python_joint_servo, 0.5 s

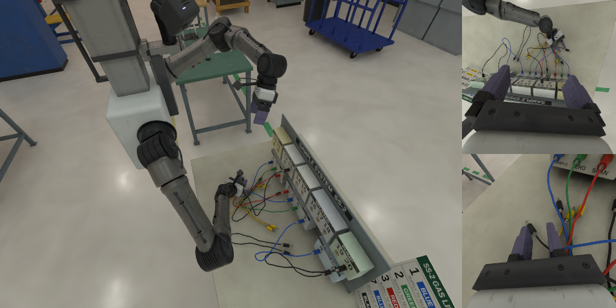R joints 22 51 -84 118 -40 -34 -97, 344 -120 63, 68 56 -47, 64 -77 0, 28. L joints 117 -3 -97 80 140 -79 64, 401 -165 524, -34 -21 -92, 17 94 -28, 94. Torso joints 511. Base. Camera 175 -768 1033, 13 66 -74, 96 -26 -6
right.servo_j([0.381, 0.882, -1.468, 2.052, -0.693, -0.602, -1.700])
right.gripper.move(0.028)
left.servo_j([2.039, -0.044, -1.698, 1.390, 2.448, -1.377, 1.120])
left.gripper.move(0.094)
torso.move(0.511)
base.move(0.000, 0.000, 0.000)

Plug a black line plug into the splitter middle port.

right.servo_j([0.518, 0.910, -1.554, 1.978, -0.663, -0.253, -1.767])
left.servo_j([2.039, -0.043, -1.698, 1.391, 2.448, -1.377, 1.121])
